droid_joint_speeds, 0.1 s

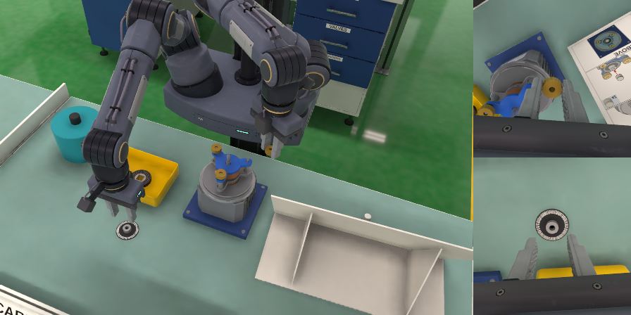R joints -28 62 -31 58 8 69 8, 611 -81 71, -1 0 -100, 1 -100 0, 36. L joints -66 68 -113 101 49 92 102, 408 201 213, 1 0 -100, 52 85 1, 24. Torso joints 478. Base. Camera 1066 334 916, -64 -21 -74, -36 93 4

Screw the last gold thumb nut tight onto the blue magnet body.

[-0.01, -0.01, 0.00, 0.01, 0.00, 0.00, 0.00, 0.67, -0.11, 0.29, -0.07, -0.14, 0.22, 0.23, 1.65, 1.00, 0.000, 0.000, 0.000, 0.00]
